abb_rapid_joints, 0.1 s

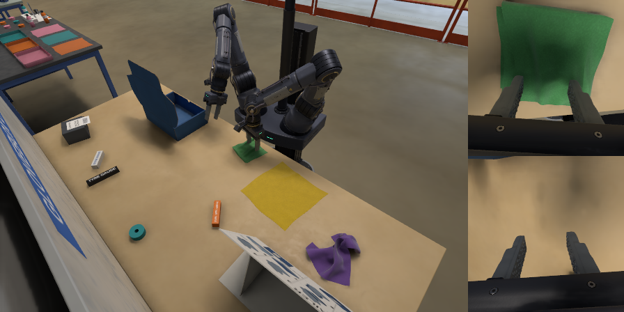R joints -56 5 -29 123 -41 46 146, 395 -139 920, 42 -4 -91, -90 9 -42, 49. L joints 0 27 33 117 -38 57 40, 357 82 831, 0 -1 -100, -29 -96 1, 54. Torso joints 390. Base. Camera 1095 649 1675, -52 -49 -70, -64 77 -6
T_ROB_R: MoveAbsJ [-55.7,4.8,-28.7,123.4,-40.7,45.9,145.9], vmax, fine, tool0;
T_ROB_R: g_MoveTo 48.9;
T_ROB_L: MoveAbsJ [0.1,27.2,32.9,117.4,-38.1,57.0,40.2], vmax, fine, tool0;
T_ROB_L: g_MoveTo 54.0;
Set_torso [390.1];
Set_base [0.0,0.0,0.0];

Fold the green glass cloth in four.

T_ROB_L: MoveAbsJ [-0.5,28.5,32.3,115.4,-38.5,57.6,40.7], vmax, fine, tool0;
Set_base [0.0,0.1,0.0];
